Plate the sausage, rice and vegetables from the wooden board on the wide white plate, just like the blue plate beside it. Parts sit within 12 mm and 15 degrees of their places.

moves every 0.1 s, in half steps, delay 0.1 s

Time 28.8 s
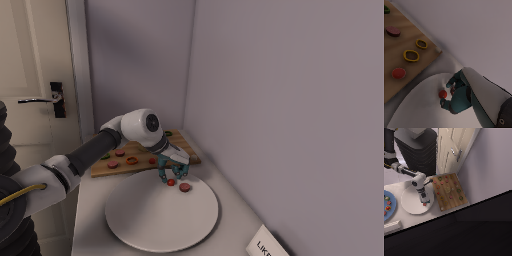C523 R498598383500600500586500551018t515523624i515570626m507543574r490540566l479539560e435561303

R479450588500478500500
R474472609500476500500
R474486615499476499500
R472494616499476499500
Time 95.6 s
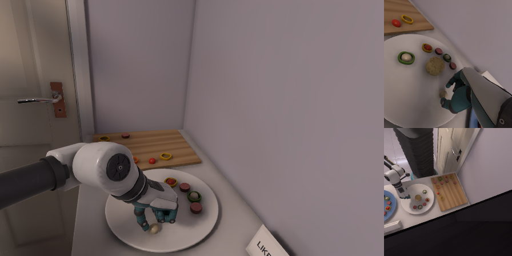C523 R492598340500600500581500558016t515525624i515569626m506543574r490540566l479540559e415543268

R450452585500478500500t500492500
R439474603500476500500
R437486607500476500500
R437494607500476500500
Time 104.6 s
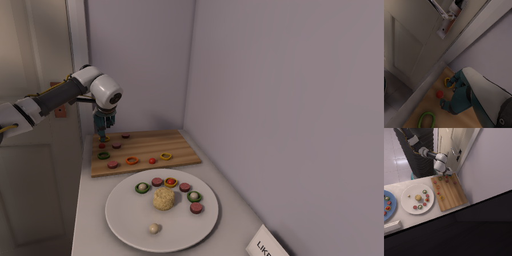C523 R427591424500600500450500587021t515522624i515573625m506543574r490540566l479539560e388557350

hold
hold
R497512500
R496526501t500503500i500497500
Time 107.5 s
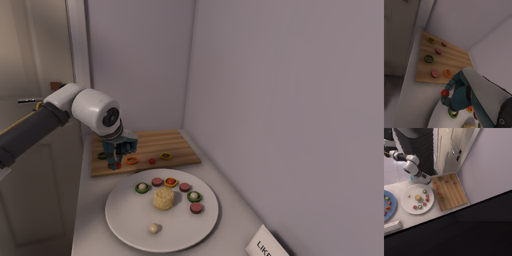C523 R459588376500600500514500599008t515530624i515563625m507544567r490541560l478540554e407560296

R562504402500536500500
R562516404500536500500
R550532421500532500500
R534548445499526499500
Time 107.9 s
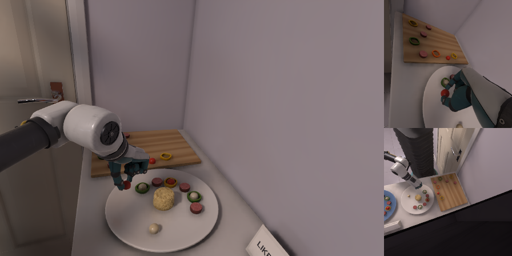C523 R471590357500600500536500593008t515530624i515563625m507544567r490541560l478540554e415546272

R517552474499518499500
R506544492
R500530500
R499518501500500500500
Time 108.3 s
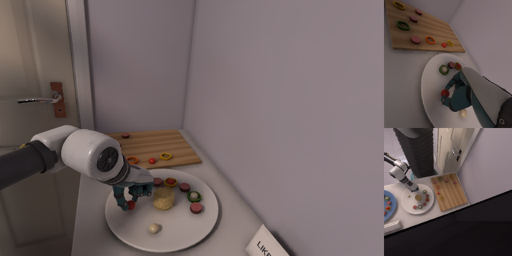C523 R474599352500600500546500589008t515530624i515563625m507544567r490541560l478540554e413545269

R499510501t500503499i500497499
R499504501t499500500i500499500
R499502501t500498500i500502500
Rt500496500i500504500
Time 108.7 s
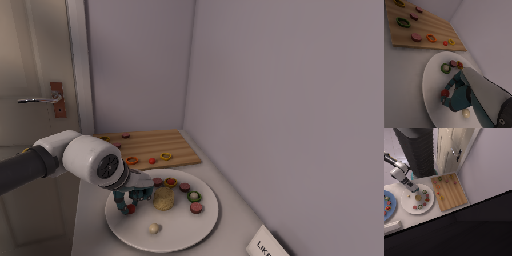C523 R474601352500600500546500589009t515529624i515563625m507544567r490541560l478540554e411547270

Rt501495500i500506500m500500502r500500502l500500501
Rt500496500m500500505r500499503l500500502
Rm500500505l500500503
Rm499500504r500500502
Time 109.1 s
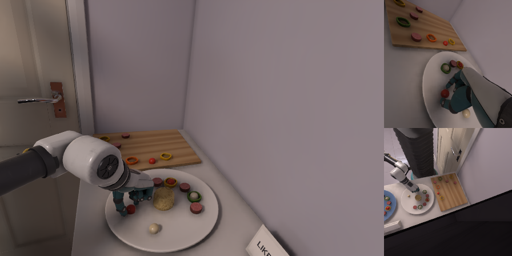C523 R474602352500600500546500589017t515524624i515570625m507544570r490540562l478540556e411548270

Rr500500502l500500502
R499498501m500500502r500500502
Rr500500502
Rl501500501
hold
Rl501499501
hold
R499496501
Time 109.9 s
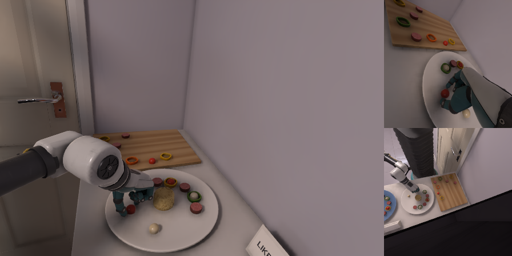C523 R474602352500600500546500589018t515524624i515570625m507543574r490540566l479539559e411548270

R499488501
R497474503500498500500
R489448515499490499500
R478428533499480499500t500494500i500506500
R462432563500470500500t500489500i500511500
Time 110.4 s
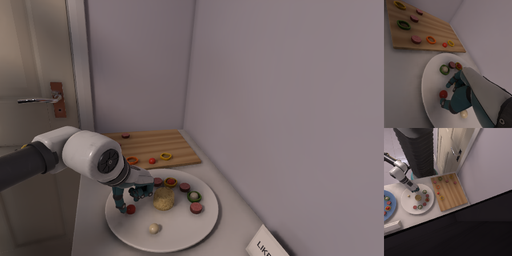C523 R474598353500600500544500590018t515524624i515570625m507543574r490540566l479539559e413545269

R450452588500466500500t500490500
R440476604500464500500
R437486610500462500500
R436494608499462501500
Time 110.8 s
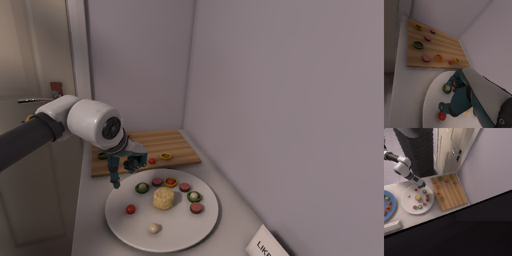C523 R466588367501600500525500597033t515513624i515581625m507543574r490540566l479539559e413552281

R437496607500462500500
R437498607500462500500
R437498607500462500500
R437496607500462500500
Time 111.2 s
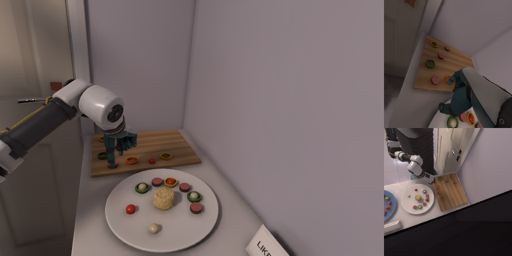C523 R454588387500600500500500600034t515513624i515581625m507543574r490540566l479539559e404563308

R436496605500462500500
R436496605500464500500
R436498605500464500500
R436498605500464500500
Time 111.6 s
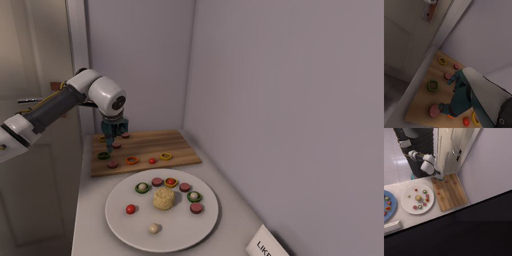C523 R442588408500600500475500597034t515513624i515581625m507543574r490540566l479539559e396562334

R437496604500462500500
R441498599500464500500
R445502589501468499500
R455510570501474499500
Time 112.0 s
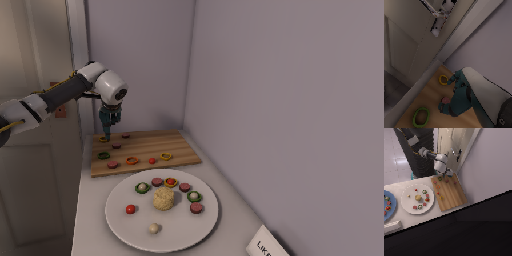C523 R431588428500600499452501588034t515513624i515581625m507543574r490540566l479539559e391554353

R469512546501482499500
R483512523500490500500
R491508511
R497506503501498499500
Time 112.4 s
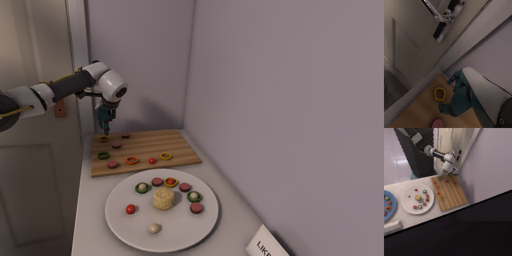C523 R424590438500600499440501580034t515513624i515581625m507543574r490540566l479539559e390547362

R497504503503498500500
hold
hold
hold
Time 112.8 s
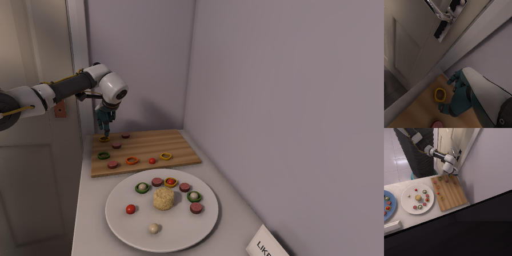C523 R424592439500600500439500579034t515513624i515581625m507543574r490540566l479539559e390547362

hold
hold
R497496497
R496496496
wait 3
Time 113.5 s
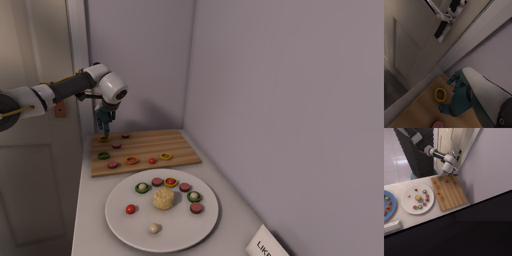C523 R424592438500600500439500579034t515513624i515581625m507543574r490540566l479539559e390548362

R497512500
R497526500t500502500
R496538498t500507500i500495500m500500499r500500499l500500499
R497536500t500506500m500500501r500500501l500500501
R497524500t500505500i500495500m500500501r500500501l500500501
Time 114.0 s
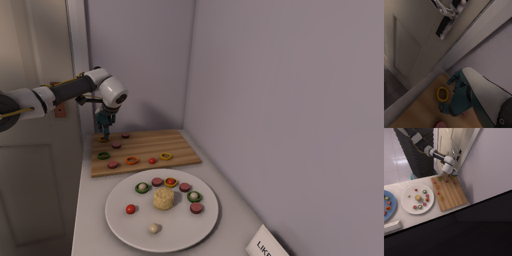C523 R424596438500600500439500579031t515515624i515580625m507544574r490540566l479539559e390548361

R497510500t500504500i500495500
R497500500i500495500
Rt500499500i500499500
Rt500504499i500496499m500500498r500501498l500500499
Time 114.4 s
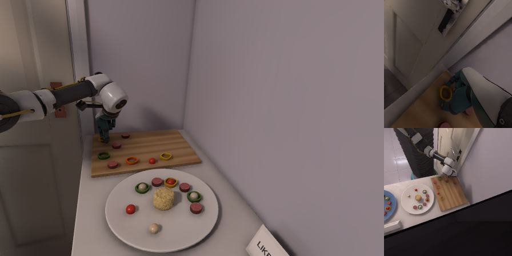C523 R424600439500600500439500579024t515520624i515574626m507543575r490540567l479539560e390548361

Rt500505499i500495499m500500497r500500497l500500497
Rt500506499i500494499m500500497r500500497l501500497
R497492500m500500497r500500497
R497482500m500500497r500500497l501500498
R502464490500506500500m500500497r500500497l500500498
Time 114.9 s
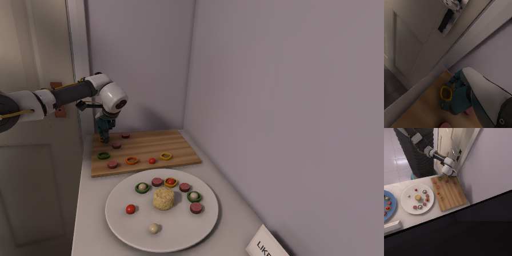C523 R424600438500600500439500579022t515521624i515573625m507544571r490540563l479539557e390548361

R511444474500516500500m500500497r500501498l500500498
R527440449499526499500
R541450423500532500500t501506499r500501499l500501499
R554470404499536501500
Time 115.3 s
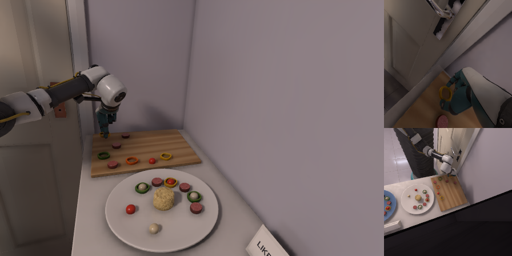C523 R426591434500600500447500584022t515521624i515573625m507544567r490541560l479539555e389552358

R558486397499538501500
R560494396500538500500
R560498396500538500500
R558496394500538500500
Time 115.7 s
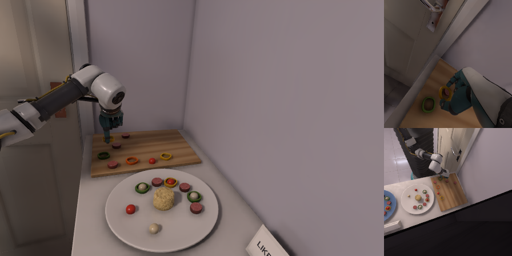C523 R437588415500600500469500595022t515521624i515573625m507544567r490541560l478540554e393560341

R557496396500538500500
R558496394499538499500
R560498396499538499500
R560498396500538500500
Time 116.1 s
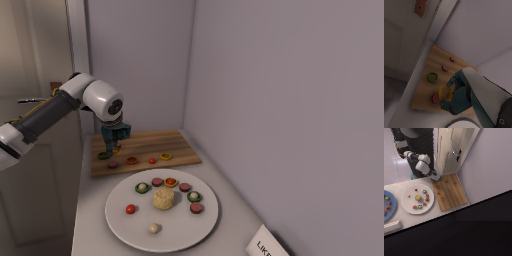C523 R449588395500600500494500600022t515521624i515573625m507544567r490541560l478540554e400564318

R560498396500538500500
R560498393500540500500
R558498394500540500500
R558504397500538500500t499505499r500501499
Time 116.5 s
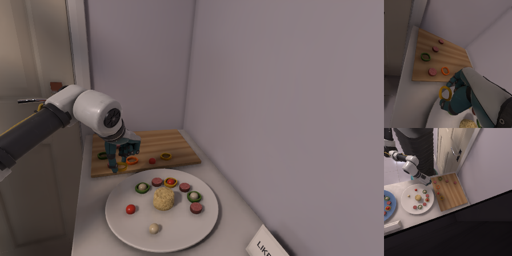C523 R461588375500600500519500598021t515521624i515573625m507544567r490541560l478540554e409559292

R558512400500538500500
R549530416500534500500
R532548442500528500500
R517554468499518499500
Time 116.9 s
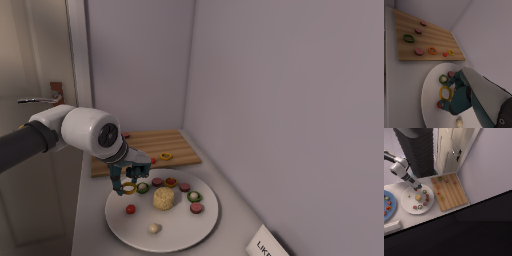C523 R472591356500600501543500590021t514521624i515573625m507544567r490542559l478540554e415544269

R506546489
R501530499499502499500
R497518503
R499510501t501503500i501497500
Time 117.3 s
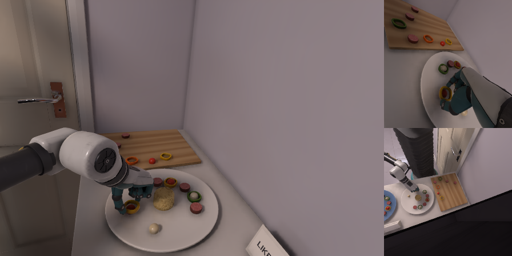C523 R474600352500600500550500587021t514521624i515573625m507544567r490542559l478540554e412547269

R499504501t499500500i500499500
R499502501t500498500i500502500
Rt500497500i500503500
Ri500503500
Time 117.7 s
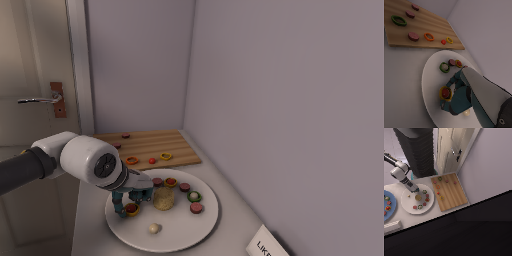C523 R474602352500600500550500587023t514520624i515574625m507544567r490542559l478540554e411548270

Rm500500501r500500501l500500501
Rt501498500m500500504r500500502l500499502
Rm500500505r499500503l501498503
Rm500500505r499500503l501498503
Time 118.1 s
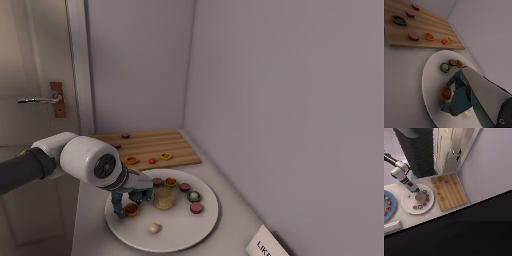C523 R474602352500600500550500587027t514517624i515576625m507543570r490542560l478540555e410548270

R500496503r500500502
Ri500501500m500500502r500500502l500500502
R500498503r500500502
hold
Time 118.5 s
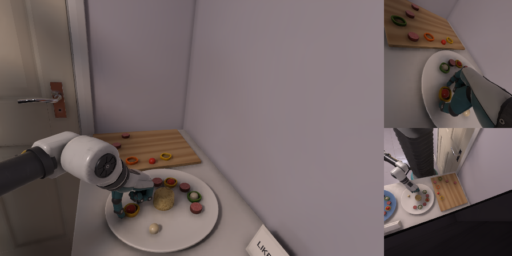C523 R475602352500600500550500587028t515517624i515577625m507543574r490542564l479538558e411548270

Rr500499501l500501501
Rr500499501
R499496501
R499488501r500499501
R496476504
R491452514500494500500
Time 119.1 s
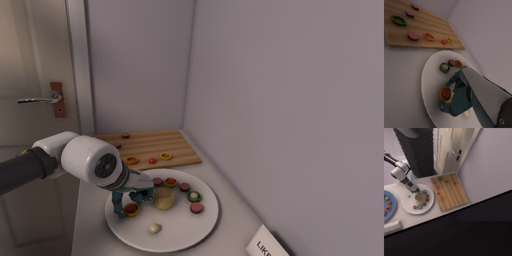C523 R475601352500600500550500587028t515517624i515577625m507543574r490540566l478539560e411548270

R481432527500488500500t500496500i500504500
R466432552500482500500
R449448572500480500500
R435470590500478500500
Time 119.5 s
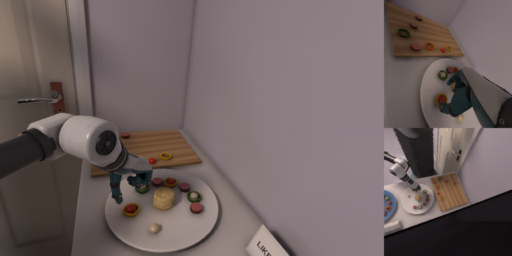C523 R472591356501600500544500590033t515514624i515580625m507543574r490540566l478539560e414545270

R434484594499476501500
R432494598499476501500
R434496597500476500500
R432498595500478500500
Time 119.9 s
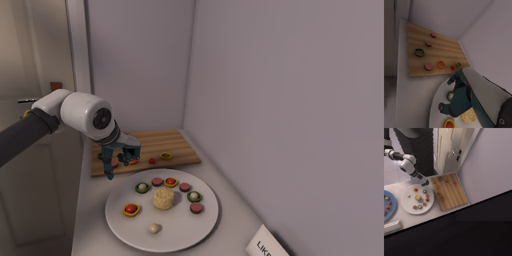C523 R460587374500600500530500595034t515513624i515581625m507543574r490540566l478539560e406560290

R434498594500478500500
R434498594500478500500
R434498594500478500500
R438500587500478500500
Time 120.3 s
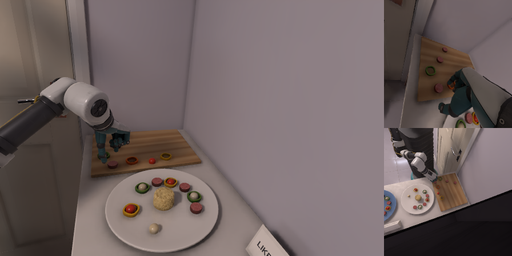C523 R447588392500600500515500599034t515513624i515581625m507543574r490540566l478539560e394567315

R445506576500480500500
R460512554500486500500
R474514534500492500500
R486512515500496500500
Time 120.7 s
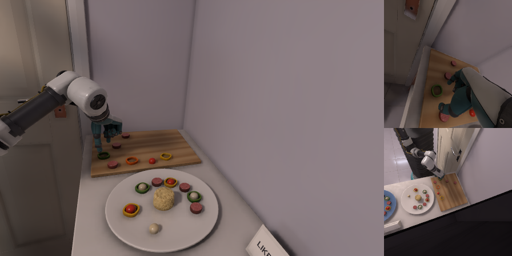C523 R437589407500600500503500600034t515513624i515581625m507543574r490540566l478539560e384567332

R494506505
R496504501501498499500
hold
R496500501
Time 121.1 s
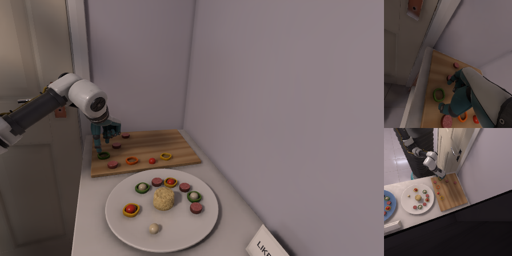C523 R436591409500600500501500600034t515513624i515581625m507543574r490540566l478539560e383566334

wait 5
R499496499
hold
hold
hold
R497512500
R497528500t500501500i500499500
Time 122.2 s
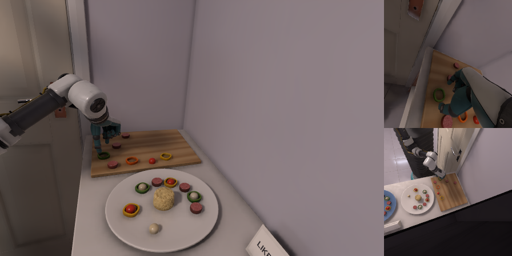C523 R435592409500600500500500600034t515513624i515581625m507543574r490540566l478539560e383567334

R497540500t501506500i501495500m500500499r500500499l501500499
R497538500t500505500i500495500m499500500r500501500l501500500
R499526499t500505500i500495500m500500501r500500501
R499512499t500503500i500495500m500500501r500500501
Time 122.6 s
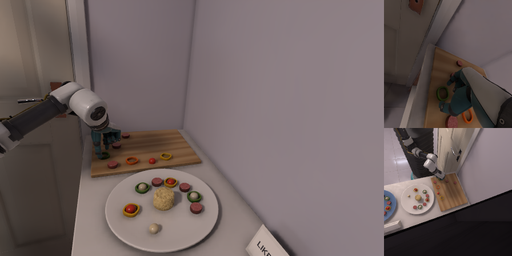C523 R435598409500600500500500600028t515517624i515577625m506543573r490540566l479539559e382567332

Rt500503500i500495500
Rt500503500i500495500
Rt500502500i500497500m500500499r500500499
Rt500505499i500496499m500500497r500500497l500500498
hold
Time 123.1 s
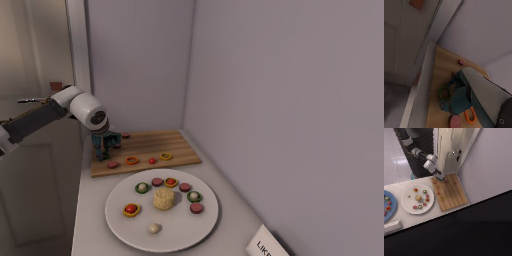C523 R436600408500600500500500600024t515519624i515573626m506543574r490540566l479539560e382567332

R497492500t500507499i500494499m500500497r500500497l500500497
R497482500i501494499m500500497r500500497
R505462490500506500500m500500497r500500497l500500498
R518440476500516500500m500500497l500501498
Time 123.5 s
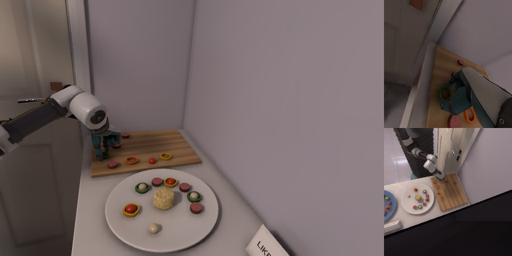C523 R435599408500600500500500600022t515521624i515572625m506543570r490540562l479539557e382567332

R540436451500524500500
R557450428500530500500m500501498r500501498l500501498
R569472412500534500500
R575486407500536500500
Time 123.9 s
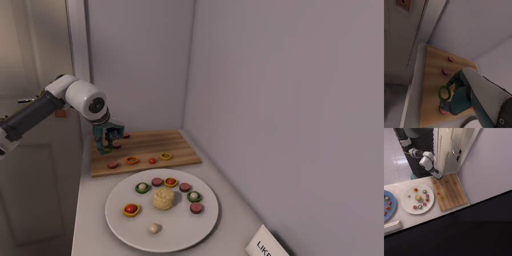C523 R442589401500600500514500599022t515521624i515572625m506544567r490540560l478540554e387568325

R576494405500534500500
R575496407500534500500
R575496407499534499500
R573496408499534499500
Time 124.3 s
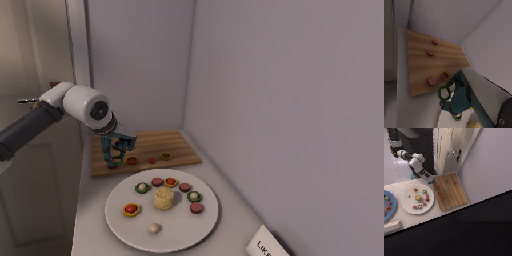C523 R457588382500600500536500593022t515521624i515572625m506544566r490541559l478541553e399565304

R573498408500534500500
R575498407500534500500
R576498405500536500500
R576498405499536499500
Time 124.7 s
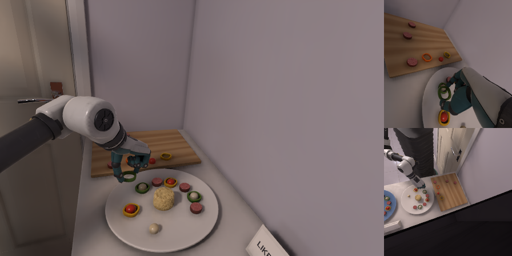C523 R471588364500600500556500583022t515521624i515572625m506544566r490541559l478541553e410555282

R573502408499534499500
R573512411499534499500
R562528423500532500500
R543546446500526500500
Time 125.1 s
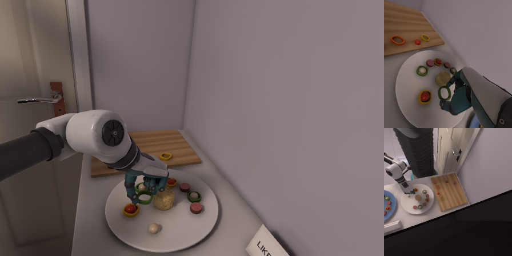C523 R486589346500600500574500568022t515521624i515572625m506544566r490541559l478541553e418540267

R523552472500518500500
R509546489
R501532499
R499518501
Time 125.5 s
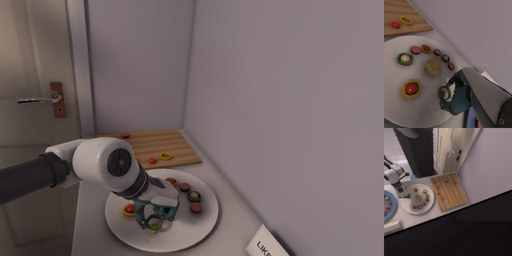C523 R492598339499600500582500557022t515521624i515572625m506544566r490541559l478541553e416542268

R499512501t500502500i500497500
R499504501t500501500i500499500
R499502501t500498500i500502500
Rt500497500i500504500
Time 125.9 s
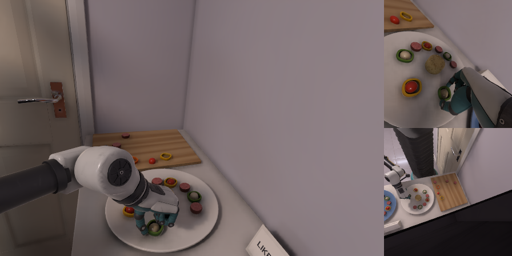C523 R493601339500600500582500557023t515520624i515572625m506544566r490541559l478541553e414545269

Ri500503500
Rm500500501r500500501l500500501
Ri500501500m500499504r500499504l500500502
Rt500499500i500501500m500500505l500500503
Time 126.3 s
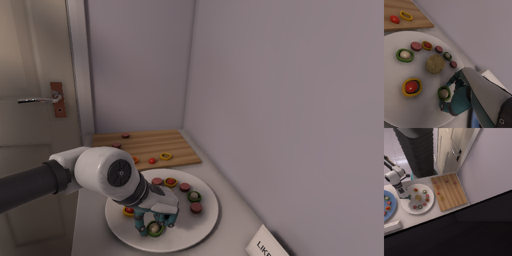C523 R493602339500600500582500557027t515517624i515576625m506544567r490541560l478541554e414545270

Rm500500505r500500504l500500502
Ri500501500m500500504r500501503l500500502
R497498503r500500502
Rr500500502l500500501
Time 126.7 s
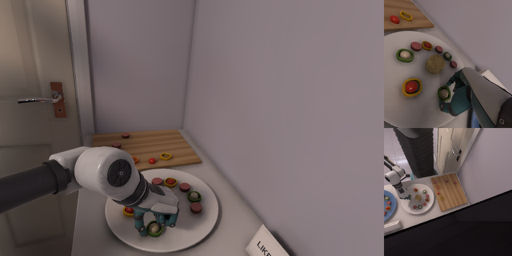C523 R493602339500600500582500557028t515517624i515577625m506544573r490541565l478541557e414545270

Rm500500501l501498502
R499496501
Rl500499501
R499494501l500500501
R499488501
R496476504
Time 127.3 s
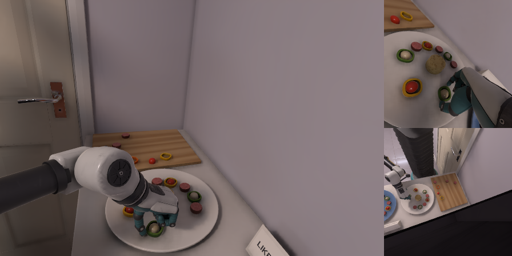C523 R492602339500600500582500557028t515517624i515577625m506544574r490540566l478539559e414545270

R488452513500496500500
R477432526500490500500t500499500
R459432550500484500500
R441450575500482500500
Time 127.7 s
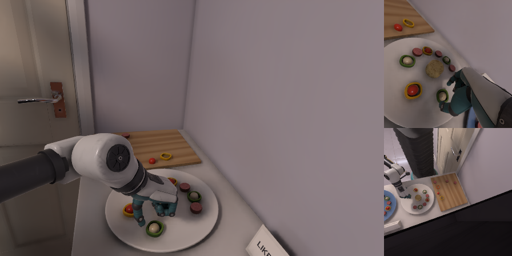C523 R491594341500600500580500559029t515517624i515577625m506544574r490540566l479539560e417541267

R430472589500482500500
R425486596500482500500
R427494595500480500500
R427498595500480500500
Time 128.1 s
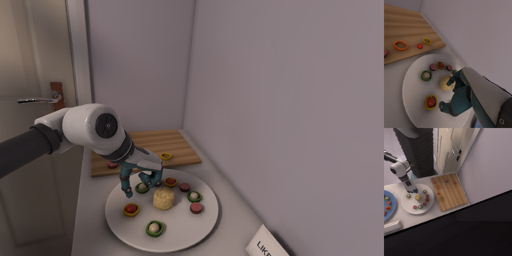C523 R479588356500600500573500568029t515516624i515577625m506544574r490540566l479539560e412550276

R427498595500480500500
R425498593500482500500
R425498593500482500500
R424498592500482500500
